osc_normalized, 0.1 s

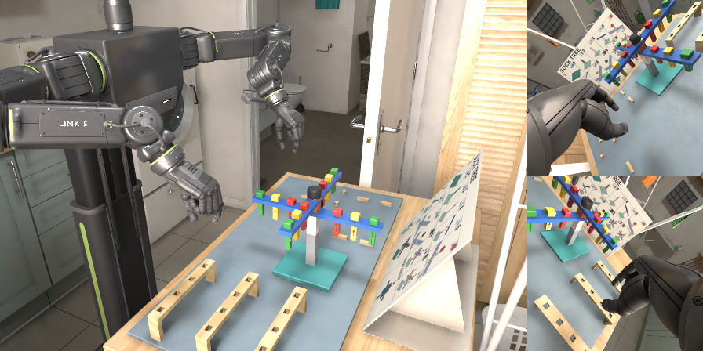R 447 -257 1071, 0 0 -100, 97 26 0, 16, tips 13 20 104, 12 59 106, 6 36 62, -8 33 55, -18 32 50. L 446 141 1072, 0 0 -100, -97 25 0, 14, tips 13 -20 104, 13 -58 106, 5 -36 62, -9 -34 55, -18 -32 50. Base. Camera 860 -811 1476, -41 80 -43, 89 45 -2

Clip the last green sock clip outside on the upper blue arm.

done
